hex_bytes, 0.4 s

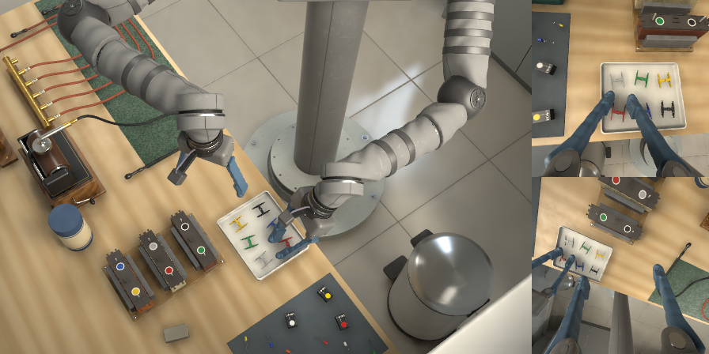R -110 1159 591, 0 100 0, -93 0 37, 124. L 36 1288 490, -46 87 -21, -41 0 91, 24. Camera 2090, 0 89 46, 100 0 0

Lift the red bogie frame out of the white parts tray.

80C7CB7AC8877B783952983B7FF79B801804809E27
